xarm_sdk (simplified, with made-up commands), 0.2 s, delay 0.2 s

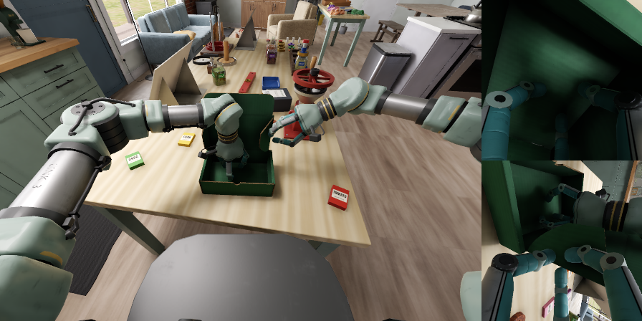R 555 -106 935, 5 82 -57, 52 47 71, 19, tips 0 -18 143, 15 4 143, -17 8 144. L 523 30 802, 2 -4 -100, 56 83 -3, 49, tips 0 33 147, 28 -15 146, -28 -16 146. Base. Head 0 47. Camera 107 -2 1296, 68 0 -73, 0 -100 0
right.set_servo_cartesian([555.1, -106.4, 935.0, 128.6, -24.0, 158.7])
right.set_gripper_position(111)
right.move_thumb(0.0, -17.7, 143.0)
right.move_index(14.9, 4.4, 142.5)
right.move_middle(-16.6, 8.4, 143.8)
left.set_servo_cartesian([523.1, 29.6, 802.0, -178.6, 2.1, 146.0])
left.set_gripper_position(292)
left.move_thumb(0.0, 32.7, 146.6)
left.move_index(27.7, -15.5, 146.3)
left.move_middle(-28.3, -16.3, 146.4)
base.move(0.0, 0.0, 0.0)
head.move(-0.1, 46.9)

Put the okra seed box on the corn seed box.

right.set_servo_cartesian([532.3, -160.4, 939.0, 131.1, -21.9, 158.2])
right.set_gripper_position(350)
right.move_thumb(0.0, -40.0, 146.2)
right.move_index(35.0, 20.2, 146.1)
right.move_middle(-34.7, 19.5, 145.9)
left.set_servo_cartesian([493.6, 36.1, 891.2, -178.6, 1.4, 155.7])
left.set_gripper_position(431)
left.move_thumb(0.0, 47.0, 146.7)
left.move_index(40.6, -24.0, 146.4)
left.move_middle(-40.4, -23.5, 146.4)
